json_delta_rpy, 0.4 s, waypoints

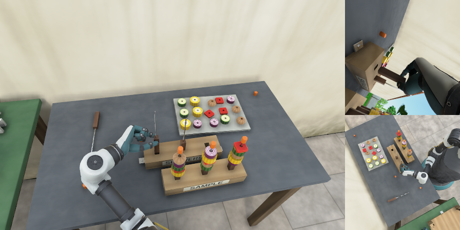R 331 -461 139, -56 -80 -22, 82 -57 0, 4, tips 15 34 124, 16 60 125, 7 45 63, -10 42 56, -22 41 51. Base. Camera -8 -178 791, 44 -48 -76, -71 -70 4

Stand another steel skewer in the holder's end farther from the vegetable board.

{"arm": {"position": {"x": -0.2, "y": -2.3, "z": -9.8}, "rotation": {"roll": -0.2, "pitch": -0.6, "yaw": 0.5}, "grip": 0.00, "thumb": {"thumb_x": 3.9, "thumb_y": 29.2, "thumb_z": -12.4}, "index": {"index_x": 5.8, "index_y": -27.2, "index_z": -13.3}, "middle": {"middle_x": 0.0, "middle_y": 0.0, "middle_z": -0.1}, "ring": {"ring_x": -0.2, "ring_y": 0.2, "ring_z": -0.4}, "little": {"little_x": 0.6, "little_y": -0.3, "little_z": 0.2}}, "base": {"forward": 0.1, "left": 0.1, "turn_left": 0.0}}
